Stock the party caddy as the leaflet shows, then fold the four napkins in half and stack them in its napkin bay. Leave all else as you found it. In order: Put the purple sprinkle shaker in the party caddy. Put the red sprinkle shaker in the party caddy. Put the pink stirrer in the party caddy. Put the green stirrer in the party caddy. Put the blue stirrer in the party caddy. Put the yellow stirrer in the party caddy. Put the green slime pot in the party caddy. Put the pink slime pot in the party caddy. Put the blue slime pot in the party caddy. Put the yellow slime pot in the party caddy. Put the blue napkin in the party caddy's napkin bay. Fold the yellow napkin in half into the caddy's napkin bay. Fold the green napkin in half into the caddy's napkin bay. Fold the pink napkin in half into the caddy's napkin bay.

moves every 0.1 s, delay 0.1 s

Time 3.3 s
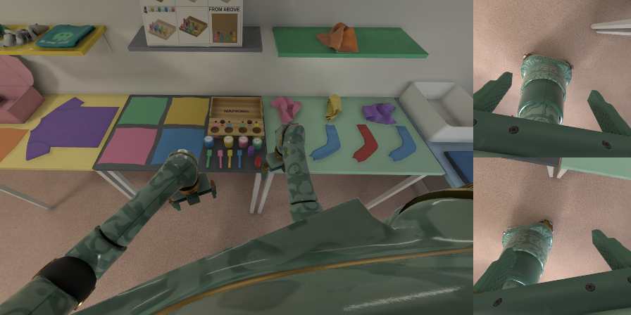C556 R539663339499600499594501534110e544613268 L466653309500600500594500534110e423602250 E479556

hold
E502490
E505465
E510432
E515405
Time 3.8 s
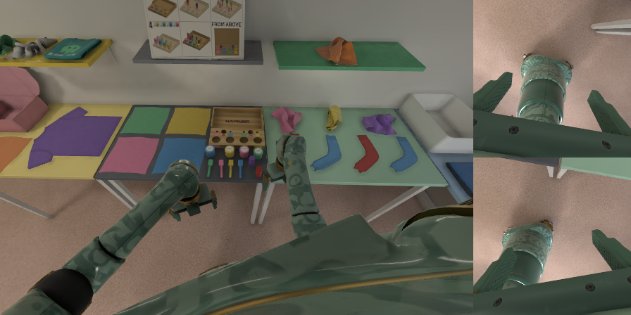C549 R541666337499600499595501533110e545615265 L468655307500600500595500533110e423605250 E480548

E517393
E516399
E512424
hold
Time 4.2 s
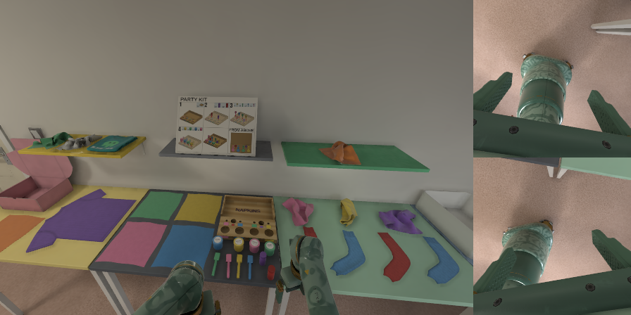C524 R549676330499600499597501526110e547625259 L473665306500600500597500526110e425614252 E484524

hold
hold
hold
hold
hold
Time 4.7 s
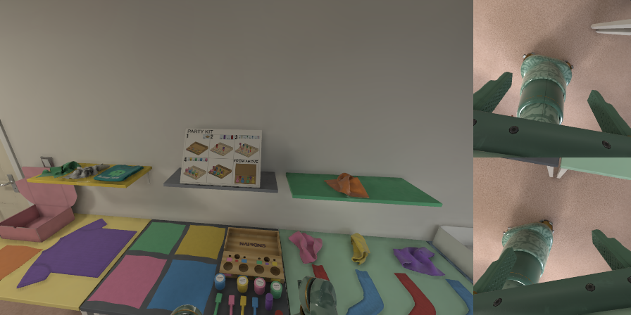C520 R550677330499600499597501525110e548627258 L474666306500600500597500525110e425616253 E485520

hold
Re504501500
Re513501500
Re519501500
hold
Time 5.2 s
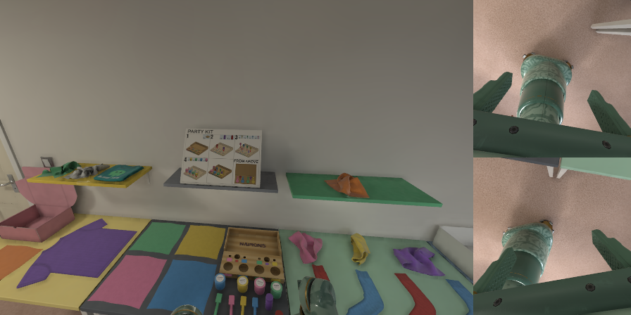C520 R550677330499600499597501525110e553627258 L474667306500600500597500525110e425616253 E485520

hold
hold
hold
R500499500 B501501499
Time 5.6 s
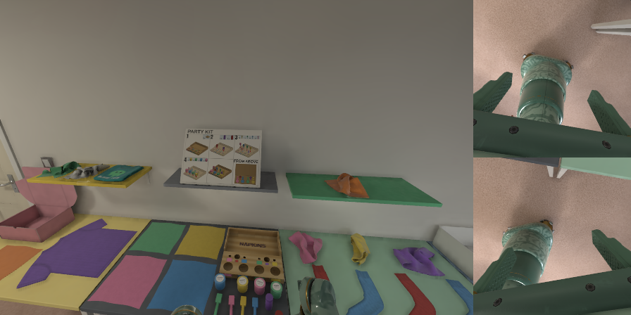C520 R550677330499600499597501525110e553627258 L474667306500600500597500525110e425616253 E485520

B503502498
B506502497
B508503496
B510505495
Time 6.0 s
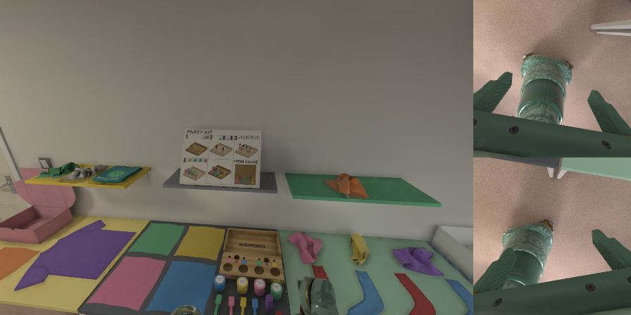C520 R550677330499600499597501525110e553627258 L474667306500600500597500525110e425616253 E485520

B513506493
B515507492
B517508491
B519509490
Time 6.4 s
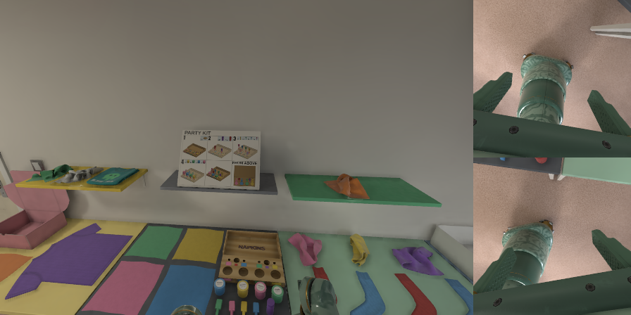C520 R550677330499600499597501525110e553627258 L474667307500600500597500525110e425616253 E485520

B521510489
B523511488
B524511487
B526512486
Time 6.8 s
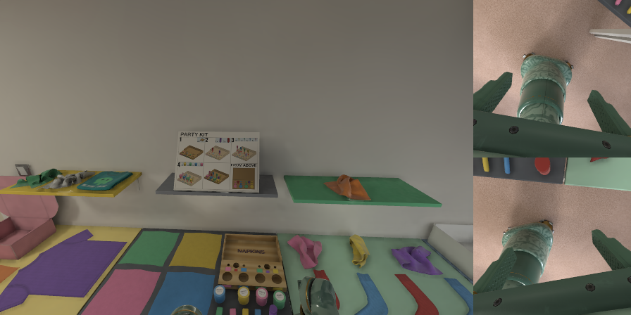C520 R550677330499600499597501525110e553627258 L474667307500600500597500525110e425616253 E485520

B527513485
B529513484
B530514484
B530514484
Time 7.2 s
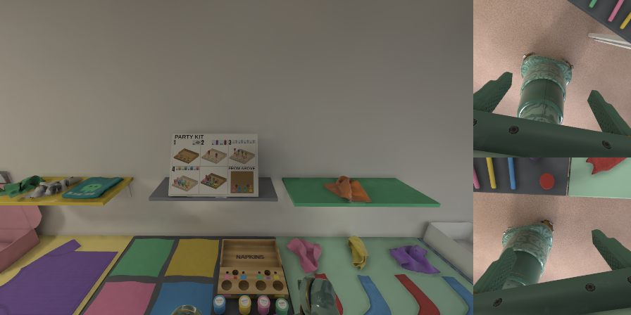C520 R550677330499600499597501525110e553627258 L474667306500600500597500525110e425616253 E485520

B532515483
B532515483
B532515483
B533515482
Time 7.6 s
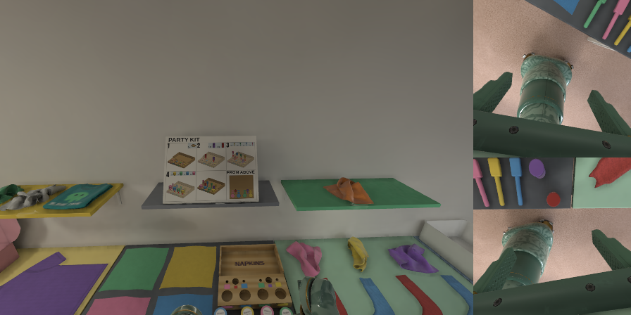C520 R550677330499600499597501525110e553627258 L474667307500600500597500525110e425616253 E485520

B533515482
B534516482
B533515482
B533515482
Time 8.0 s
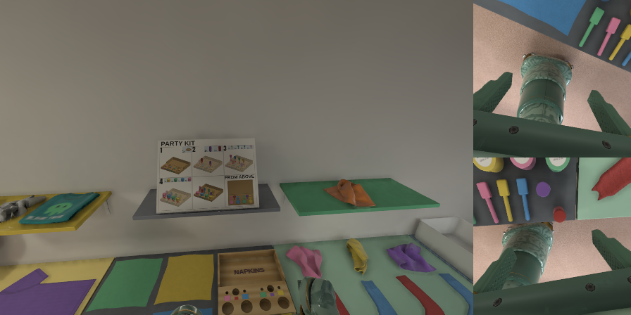C520 R550677330499600499597501525110e553627258 L474667306500600500597500525110e426616253 E485520

B532515483
B531515484
L500499499 B531514484
B530514484
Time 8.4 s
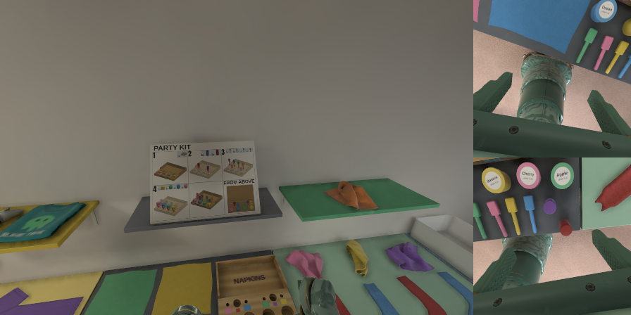C520 R550677330499600499597501525110e553627258 L474666307500600500597500525110e425616253 E485520

B528513485
B527512485
B525512486
B524512487
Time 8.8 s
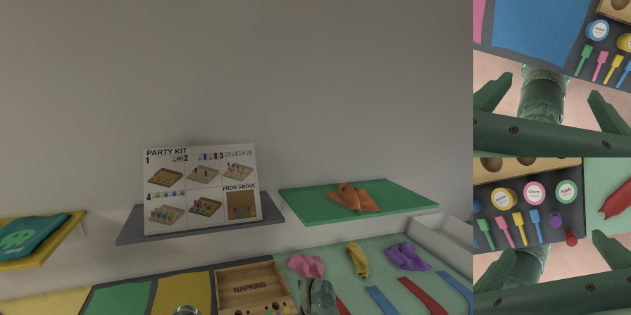C520 R550677330499600499597501525110e553627258 L474666306500600500597500525110e425616253 E485520

B523510488
B521509489
B518509490
B516508491
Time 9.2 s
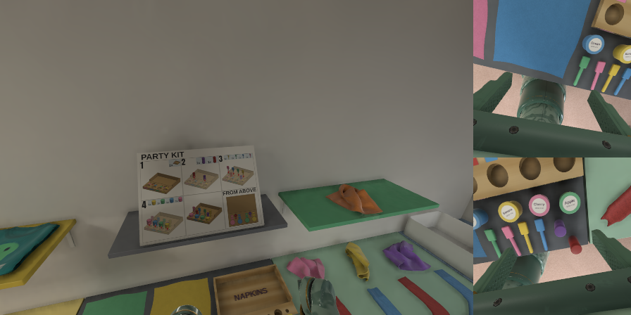C520 R550677330499600499597501525110e553627258 L474667306500600500597500525110e425616252 E485520

B514507493
B512506494
B510504495
B508503496
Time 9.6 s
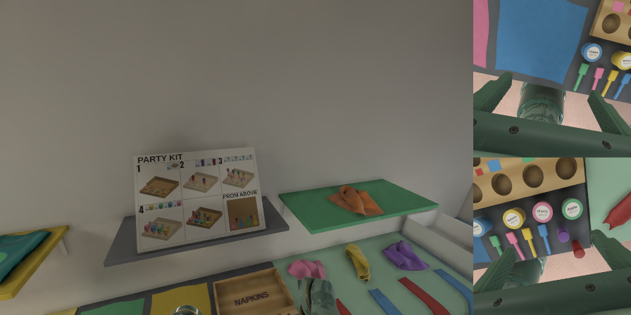C520 R550677330499600499597501525110e554627258 L474667306500600500597500525110e426616252 E485520

B505503497
B503502498
hold
hold
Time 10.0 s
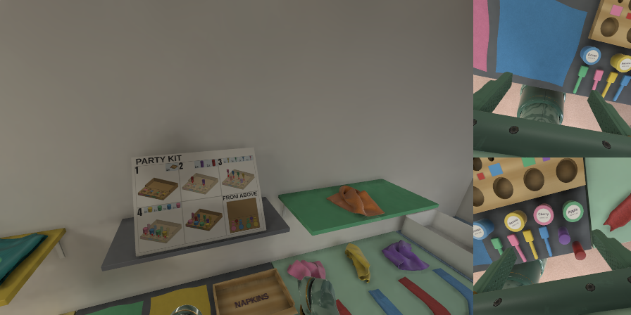C520 R550677330499600499597501525110e554627258 L474666306500600500597500525110e426616253 E485520

hold
E501507
E504529
E508557
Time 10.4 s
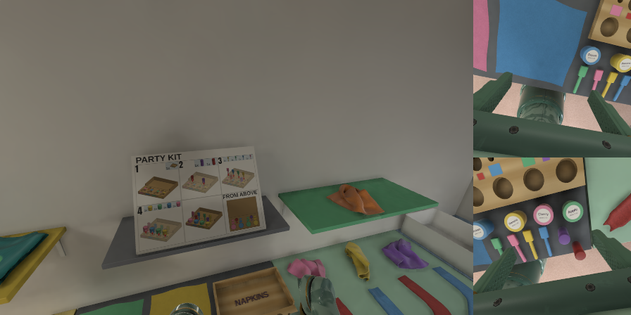C522 R550676330499600499597501524110e553626258 L474666307500600500597500524110e425615253 E485522

E510577
E510576
E507555
hold
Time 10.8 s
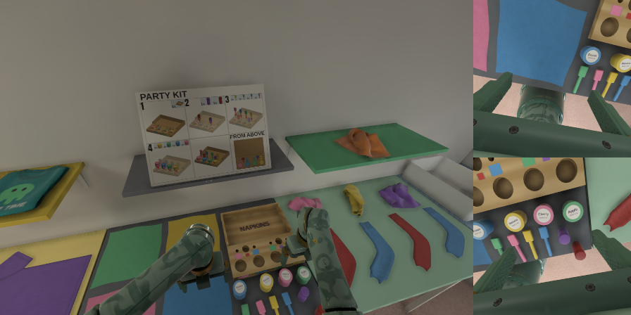C540 R554669329499600499598501520110e555619257 L477658309500600500598500521110e426608258 E488540

hold
hold
hold
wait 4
R500499500e502503500 L500499500e500503501
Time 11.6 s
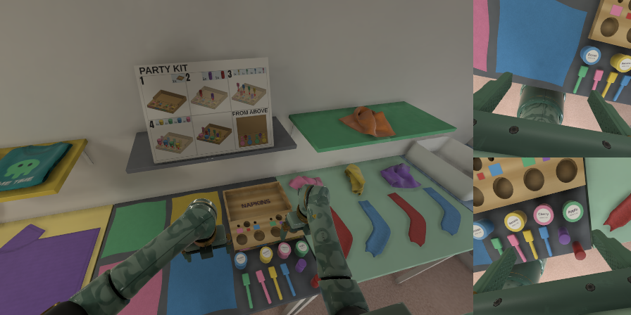C542 R555668329499600499598501520110e555618257 L478658310500600500598500520110e427607258 E488542

Re503507501 Le499506502
Re505510501 Le499508502
Re506511501 Le499509503
R500499499e507513502 L500499499e498511504
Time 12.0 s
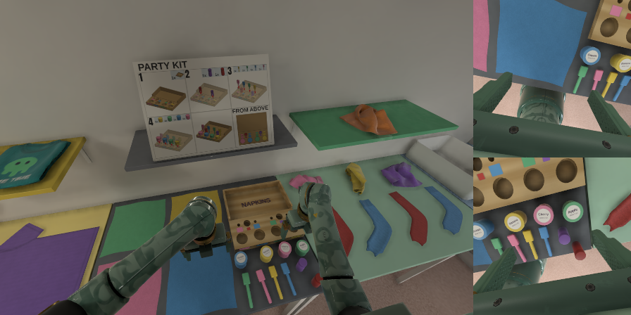C542 R555664329499600499598501520110e557618258 L478654309500600500598500520110e426607259 E488542

Re509515503 Le498513505
R500499500e512517504 Le498514506
Re514518506 Le498514508
Re516518507 Le497514509
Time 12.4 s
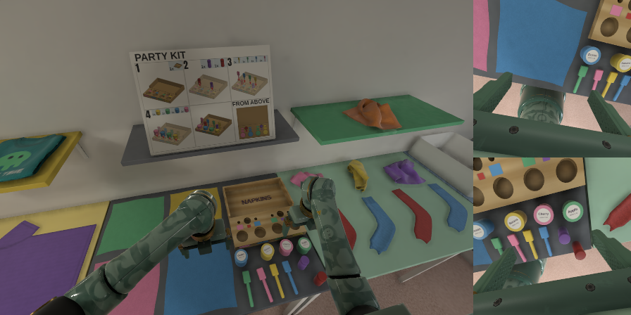C542 R555656329499600500598501520110e562618258 L478646309500600501598500520110e425605261 E488542

Re518518508 Le496513511
Re521517509 Le495512512
Re522515510 Le495511513
Re523514511 Le494509514
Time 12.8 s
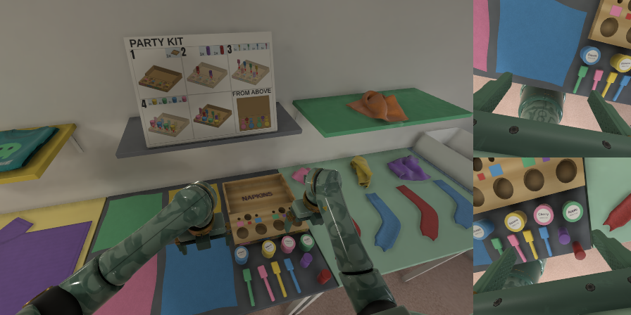C542 R555647327500600500598501520110e570616261 L478637308500600501598500520110e423602265 E488542

R500500500e527512513 Le492507516
Re533508515 Le491505517
Re535505516 Le492504517
R500500500e530503516 L500500500e493503516
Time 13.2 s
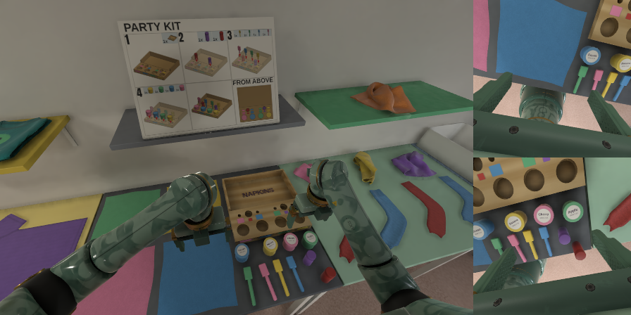C542 R556638326500600500598500520110e584611266 L479628306500600501598500520110e420595270 E488542

Re524502514 Le494503514
Re518502511 Le495502511
R500500499e513502508 Le496501509
Re509501506 L500500500
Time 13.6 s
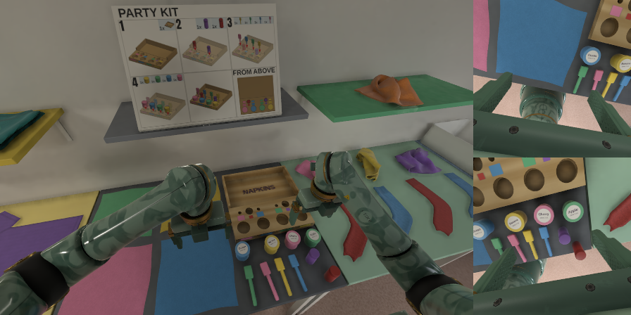C542 R556632325500600499598500520110e593606270 L479621305500600501598500520110e418590274 E488542

L500501500
Re503501502
hold
hold
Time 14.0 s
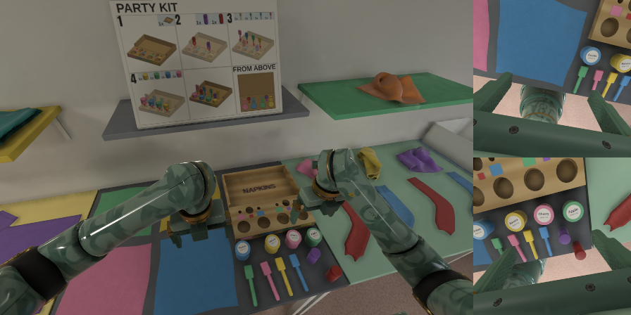C542 R556630324499600499598501520110e595604271 L479620305500600501598500520110e417589275 E488542

hold
hold
R501504498500500500496 L496502501501505499500e496502497
R502507496500500500491 L492505503502510499500e491503493
R503509494 L489507503503513499500e488505490
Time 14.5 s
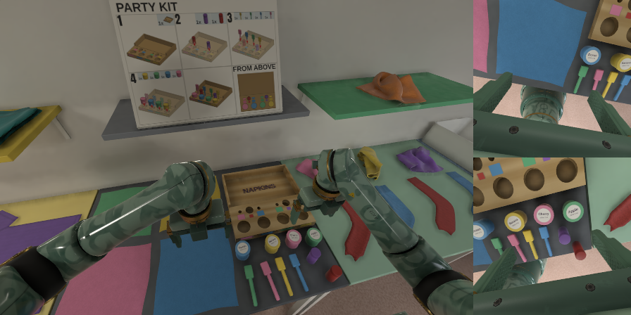C542 R556632324499600499598501520101e594605269 L478621305501600501599499515110e415589274 E488542

R503510494500500500495 L487507503504514498500e488508487
R503511494 L487507504505515498500e490512484
R503511494501500500495 L488508504505515498500
R504510494 L488508504504515498500
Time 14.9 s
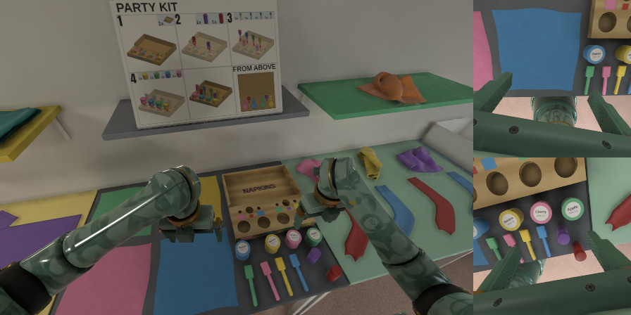C542 R558636321499600499598501520091e592609263 L472624307504600507600496492110e411594267 E488542

R504510494500500499494 L488508504504515498500
R503511494 L488507504505515498500
R503511494500500500495 L488507504505515499500e498514480
R503510494 L488507503505515499500
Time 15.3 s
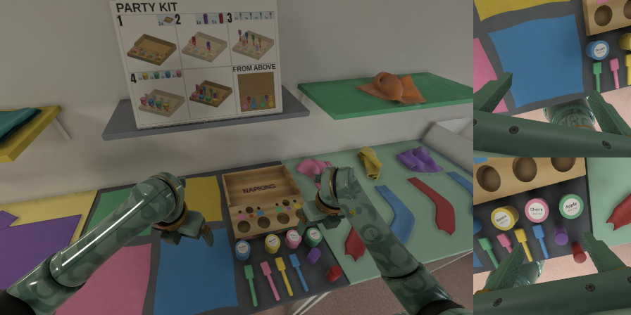C542 R559641319499600499598501520080e589611257 L467627309510599512595494469110e409600259 E488542

R504510494500500500495 L488508503504515498500
R504511494e497504489 L488508504504514498500
R503511495500500499495 L488507504505514498500
R503510494 L488507504505515498500
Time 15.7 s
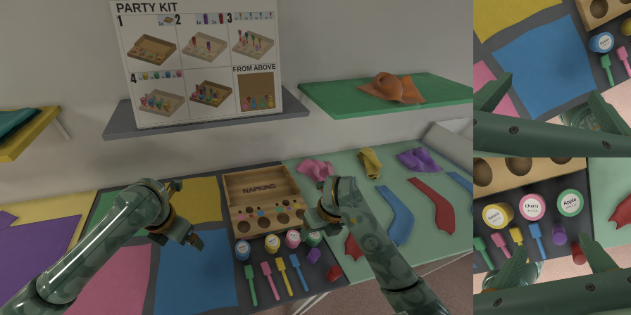C542 R561646316499600499598501520070e587613253 L462631311516598515586494449110e407603252 E488542

R504510494501500500494 L488507503505515499500
R504510494 L488507503504515499500e496504487
R503510494500500500495 L488507503504515498500
R504511494 L488508504505515498500
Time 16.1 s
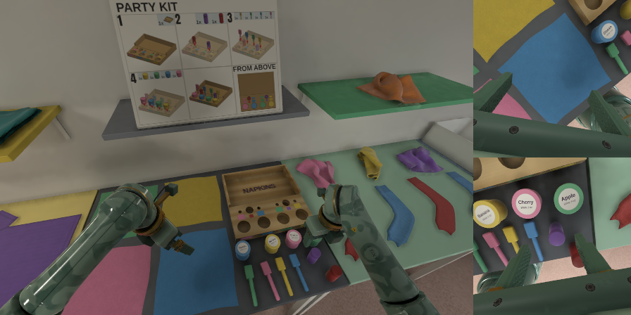C542 R562651314499600500598501520059e584615247 L456634313522596517571496430110e404605246 E488542

R503510495500500499497 L488507504505515498500
R503508495 L490506502503513498500
R502507496 L492504502503509499500
R501504498 L496502501502505500500
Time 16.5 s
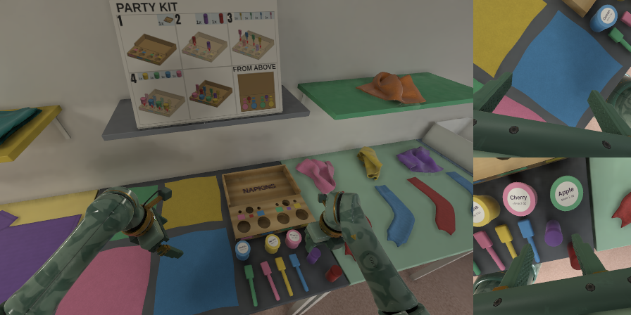C542 R564654312500600500598500520056e582616244 L452637314528594517556499417110e402604244 E488542

hold
hold
R500508500500500500497
R500517500500500500494e489504494
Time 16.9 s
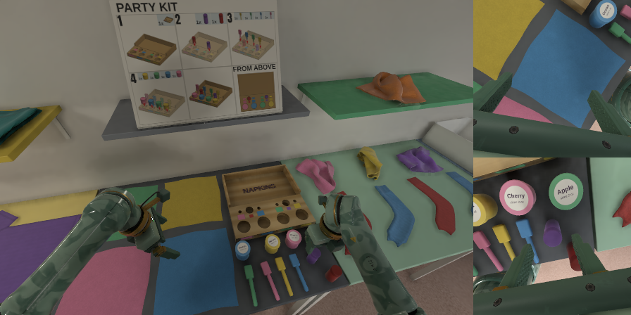C542 R564656312500600500598500520056e580617243 L451637314529594518552500415110e401604243 E488542

R500520500e487504493
R500521499
R500520500e479504493
R500516500e478504495
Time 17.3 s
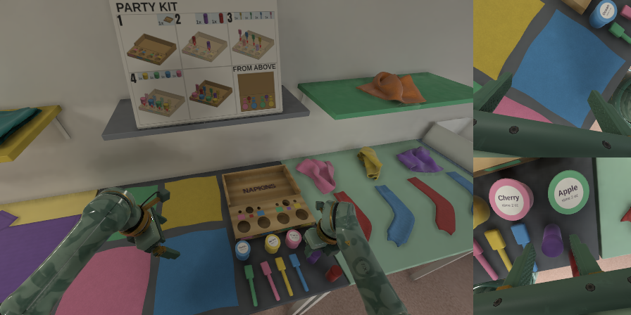C542 R564665311500600499598500520050e573618240 L451637314529594518552500415110e401604243 E488542

R500509500e486502497
R501502500501500500497
hold
R500500499
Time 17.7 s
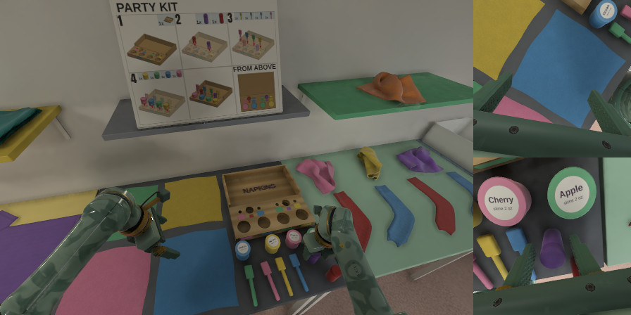C542 R564669312500600500598500520047e569619239 L451637314529594518552500415110e401604243 E488542

hold
hold
hold
R500499500500500500471
hold
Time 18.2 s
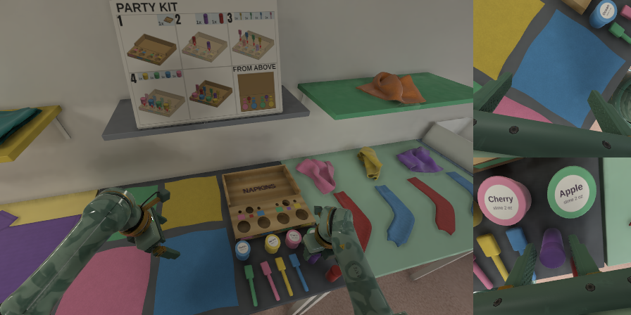C542 R564669312500600500598500520047e569619239 L451637314529594518553500415110e401604243 E488542

hold
hold
hold
hold
R500489500
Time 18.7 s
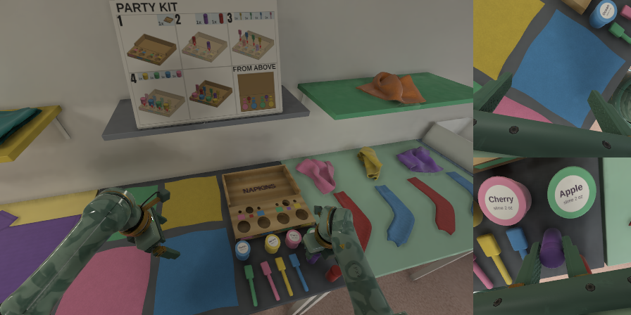C542 R564669312500600500598500520029e569619239 L451637314529594518553500415110e401604243 E488542

R500477500
R500469500
R500467501e527495512
R498472508e526494520
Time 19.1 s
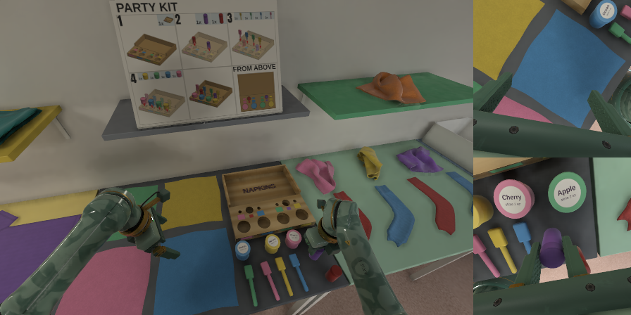C542 R564656312500600501598500520029e577617242 L451637314529594518553500415110e401604243 E488542

R496479517 L500500500
R493488530
R491495539
R490498543
